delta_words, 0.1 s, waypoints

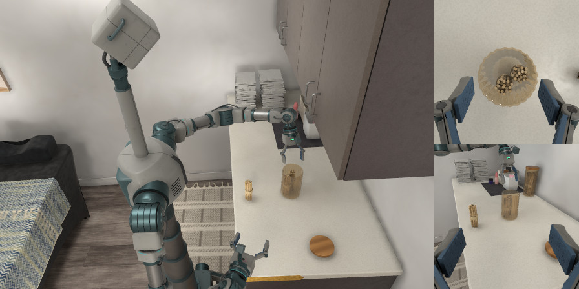R 59 987 664, 39 7 92, 92 -8 -39, 96. L 296 1075 1153, 10 90 -42, -99 4 -14, 77. Base. Camera 1299, -4 64 77, 100 7 0

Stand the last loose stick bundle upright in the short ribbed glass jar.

R right 0 tipaway 0 L left 2 up 9 tipnear 10 ccw 6 open 4 B500500500
